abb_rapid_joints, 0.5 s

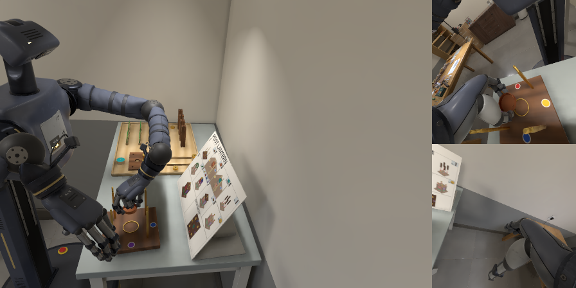R joints 88 95 -57 126 82 -89 45, 400 -421 317, 0 0 -100, 97 -26 0, 96, tips 15 -12 123, 21 106 124, 4 106 125, -13 107 122, -28 104 102. L joints 83 5 -89 82 118 -76 -73, 390 -112 120, 1 0 -100, 83 56 1, 40, tips 15 -19 125, 24 -74 125, 6 -74 125, -10 -43 56, -22 -42 51. Torso joints 664. Base. Camera 614 -836 817, 5 87 -50, 99 1 11
T_ROB_R: MoveAbsJ [88.5,95.2,-56.9,126.3,82.4,-89.3,44.7], vmax, fine, tool0;
T_ROB_R: g_MoveTo 96.0;
T_ROB_R: Set_thumb [15.0,-12.1,123.1];
T_ROB_R: Set_index [21.1,105.7,124.2];
T_ROB_R: Set_middle [4.0,106.3,125.3];
T_ROB_R: Set_ring [-12.5,106.7,121.6];
T_ROB_R: Set_little [-28.1,104.4,102.2];
T_ROB_L: MoveAbsJ [83.0,4.7,-89.4,82.4,117.6,-76.4,-72.9], vmax, fine, tool0;
T_ROB_L: g_MoveTo 40.4;
T_ROB_L: Set_thumb [15.5,-18.6,124.7];
T_ROB_L: Set_index [23.7,-74.1,125.3];
T_ROB_L: Set_middle [5.9,-73.9,125.1];
T_ROB_L: Set_ring [-9.9,-43.0,55.7];
T_ROB_L: Set_little [-21.8,-41.8,50.5];
Set_torso [664.0];
Set_base [0.0,0.0,0.0];

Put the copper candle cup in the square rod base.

T_ROB_R: MoveAbsJ [88.5,95.3,-57.0,126.4,82.4,-89.1,44.7], vmax, fine, tool0;
T_ROB_R: Set_thumb [14.9,-12.0,123.1];
T_ROB_L: MoveAbsJ [76.5,3.9,-93.5,79.2,113.1,-72.4,-77.6], vmax, fine, tool0;
T_ROB_L: g_MoveTo 25.4;
T_ROB_L: Set_thumb [16.3,-30.1,122.7];
T_ROB_L: Set_index [22.3,-67.5,124.3];
T_ROB_L: Set_middle [5.9,-68.8,123.9];
T_ROB_L: Set_ring [-10.2,-42.4,55.9];
T_ROB_L: Set_little [-21.3,-41.4,50.8];
Set_base [0.2,0.0,0.0];
